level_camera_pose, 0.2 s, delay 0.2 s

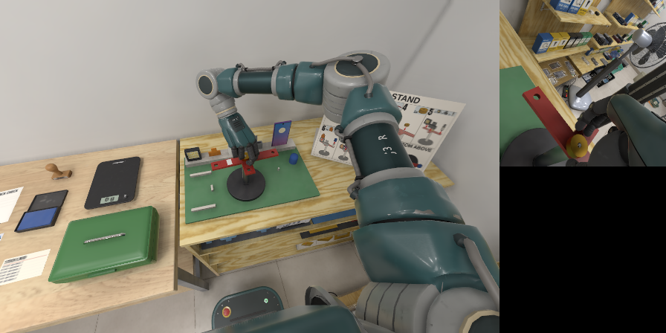R -14 447 379, 2 100 -3, 60 -3 -80, 38, tips 15 20 124, 24 73 125, 6 73 125, -10 40 66, -22 40 59. Base. Head -13 53. Camera 634, 0 80 60, 100 0 0
R496612345502600497560497420038t500500500i500500500m500500500r500500500l500500500 B500500500 E500500

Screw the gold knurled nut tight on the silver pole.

R496612345502600498560497420022t500507500i500495500m500494500
